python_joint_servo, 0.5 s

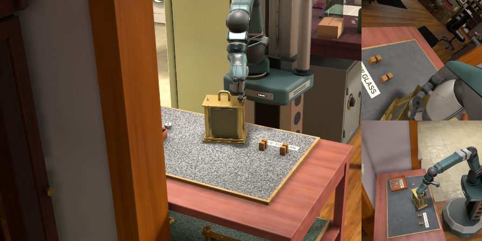R joints -27 20 83 46 2, 584 286 161, -10 -3 -99, 90 43 -10, 9, tips 15 29 124, 16 62 125, 6 44 64. Torso joints 479. Base. Camera 2008 1218 897, -69 -58 -43, -62 78 -5
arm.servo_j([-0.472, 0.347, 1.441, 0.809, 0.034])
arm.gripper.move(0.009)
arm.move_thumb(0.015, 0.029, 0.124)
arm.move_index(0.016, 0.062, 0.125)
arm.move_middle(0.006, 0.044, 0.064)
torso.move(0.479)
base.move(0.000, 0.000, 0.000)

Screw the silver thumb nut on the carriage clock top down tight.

arm.servo_j([-0.491, 0.343, 1.445, 0.794, -0.257])
arm.gripper.move(0.016)
arm.move_thumb(0.015, 0.024, 0.124)
arm.move_index(0.016, 0.067, 0.125)
arm.move_middle(0.006, 0.044, 0.065)
